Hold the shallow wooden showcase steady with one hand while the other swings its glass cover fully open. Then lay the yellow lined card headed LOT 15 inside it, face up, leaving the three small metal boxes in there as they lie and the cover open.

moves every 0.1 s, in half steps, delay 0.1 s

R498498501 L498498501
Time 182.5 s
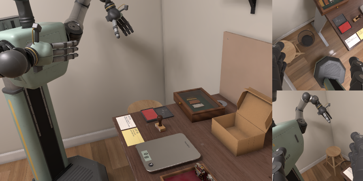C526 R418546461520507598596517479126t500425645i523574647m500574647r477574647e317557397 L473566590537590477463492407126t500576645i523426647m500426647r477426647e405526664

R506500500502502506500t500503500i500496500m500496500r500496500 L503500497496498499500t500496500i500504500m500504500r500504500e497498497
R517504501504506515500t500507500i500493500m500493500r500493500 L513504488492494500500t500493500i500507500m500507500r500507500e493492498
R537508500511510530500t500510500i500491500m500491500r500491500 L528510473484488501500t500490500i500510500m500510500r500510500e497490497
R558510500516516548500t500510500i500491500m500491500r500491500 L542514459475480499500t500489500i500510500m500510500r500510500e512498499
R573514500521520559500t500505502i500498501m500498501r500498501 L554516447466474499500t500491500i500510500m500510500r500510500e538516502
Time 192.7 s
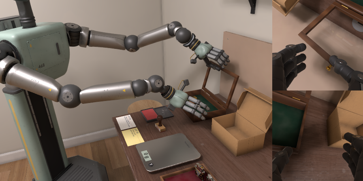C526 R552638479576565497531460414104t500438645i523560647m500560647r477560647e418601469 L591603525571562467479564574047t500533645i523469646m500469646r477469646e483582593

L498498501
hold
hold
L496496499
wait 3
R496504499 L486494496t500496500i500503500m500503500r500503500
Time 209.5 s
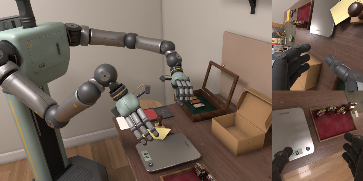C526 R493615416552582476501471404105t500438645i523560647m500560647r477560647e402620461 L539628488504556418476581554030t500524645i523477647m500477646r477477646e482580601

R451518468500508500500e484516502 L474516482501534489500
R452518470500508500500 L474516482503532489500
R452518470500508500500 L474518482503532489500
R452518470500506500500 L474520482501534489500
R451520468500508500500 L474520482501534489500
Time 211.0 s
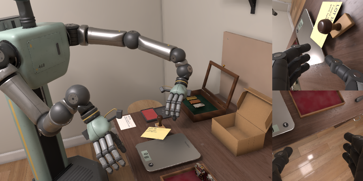C526 R470625400549582469488471405105t500438645i523560647m500560647r477560647e391630464 L528639479468562428525579556030t500524645i523477647m500477646r477477646e484571569

hold
R499498502 L495498504
hold
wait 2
L493504496
L490512493
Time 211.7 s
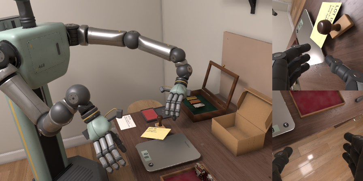C526 R470625400549582469488471405105t500438645i523560647m500560647r477560647e391630464 L527639479468562428525579556030t500524645i523477647m500477646r477477646e484571570

L487524489
L484532486
L481534483
L478530481
L479522483
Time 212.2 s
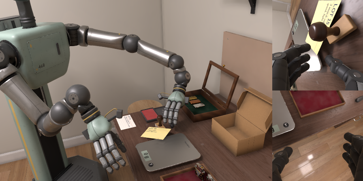C526 R470625400549582469489471405105t500438645i523560647m500560647r477560647e391630464 L524647475467562428525579556030t500524645i523477647m500477646r477477646e483576567

R498498501 L480512481
L480504481
L481500483
L484500486
L487498491
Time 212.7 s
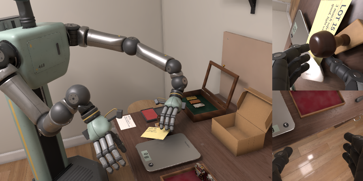C526 R470625400549582469488471405105t500438645i523560647m500560647r477560647e391630464 L520650470468562428525579556030t500524645i523477647m500477646r477477646e482579565

hold
hold
hold
Lt500491500i500508500m500508500r500508500
Lt500486499m500509499
Lt500485498m500510499r500507500
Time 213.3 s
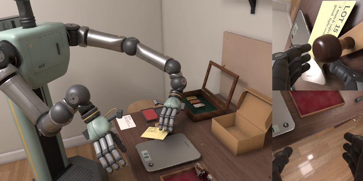C526 R470625400549582469488471405105t500438645i523560647m500560647r477560647e391630464 L519650469468562428525579556023t500521645i523481647m500480647r477480647e482579565

Lt500486497m500510498
Lm500510498
Lt500494499m500510498
Lt500496499m500510497
Lt500494499m500511496
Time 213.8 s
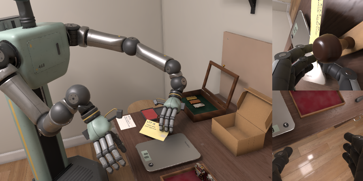C526 R470625400549582469488471405105t500438645i523560647m500560647r477560647e391630464 L519650469468562428525579556000t500507643i523485646m500492645r477485646e482579565

Lt500491497m500512494
Lt500490496m500513493
Lt500489496m500513494
Lt500489495
hold
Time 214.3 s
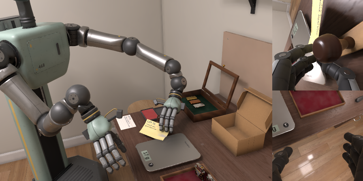C526 R470625400549582469489471405105t500438645i523560647m500560647r477560647e391630464 L519650469468562428525579556000t500505644i523485646m500492645r477485646e482579565

L496494499
L495488497
L493478496
L490470494
L490462493
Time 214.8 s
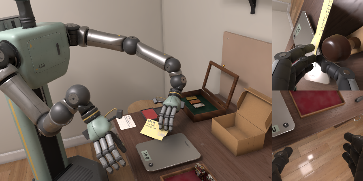C526 R470625400549582469489471405105t500438645i523560647m500560647r477560647e391630464 L518647468468562428525579556000t500505644i523485646m500492646r477485646e482578566

L488454489
L489442491e506470507
L492430492
L493424498
L496428501
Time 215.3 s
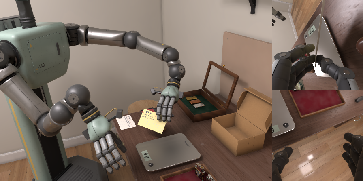C526 R470625400549582469489471405105t500438645i523560647m500560647r477560647e391630464 L516630465468562428525579556000t500505644i523485646m500492646r477485646e485570570

L499446502
L498462501
L496482501
hold
hold
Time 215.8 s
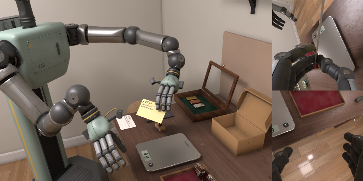C526 R470625400549582469489471405105t500438645i523560647m500560647r477560647e391630464 L516622465468562428525579556000t500505644i523485646m500492646r477485646e485566571

L507494510499496498500
R498498501 L520492519501492498500
L536488533501486498500
L550484544503480497500
L559486554503476497500
